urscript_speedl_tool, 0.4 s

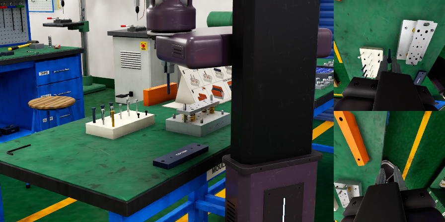R 490 308 1796, 0 100 0, 96 1 -27, 26. L 0 284 1738, -1 100 0, 74 1 -67, 14. Base. Camera 487, 0 25 97, 100 2 0

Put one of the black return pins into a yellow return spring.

speedl(in_tool([0.000, 0.000, 0.000, 0.00, 0.00, 0.00]), a=5) # right
rq_move(185) # right
speedl(in_tool([0.150, 0.165, -0.011, 0.00, 0.00, 0.13]), a=5) # left
rq_move(254) # left
set_base([0.000, 0.000, 0.000])
